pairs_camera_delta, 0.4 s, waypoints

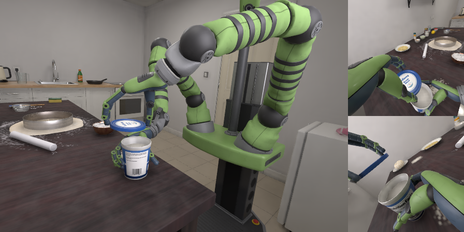R -109 143 567, 22 63 -74, -96 0 -29, 87, tips 15 -13 145, 23 88 144, 6 90 144. L -101 12 505, -20 81 55, 97 9 22, 94, tips 20 -10 150, 24 -120 141, 6 -118 148. Camera 321, 6 -97 -23

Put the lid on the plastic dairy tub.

R: position x=+0 y=+0 z=+0 rotation rx=+0.1 ry=+0.1 rz=-0.2 grip=-15 thumb thumb_x=+1 thumb_y=+10 thumb_z=+3 index index_x=-1 index_y=-9 index_z=+0 middle middle_x=+0 middle_y=-7 middle_z=-1 | L: position x=+18 y=+34 z=+46 rotation rx=+0.2 ry=+1.1 rz=+1.0 grip=-16 thumb thumb_x=+0 thumb_y=-4 thumb_z=+0 index index_x=+0 index_y=-1 index_z=+0 middle middle_x=+0 middle_y=+5 middle_z=+1
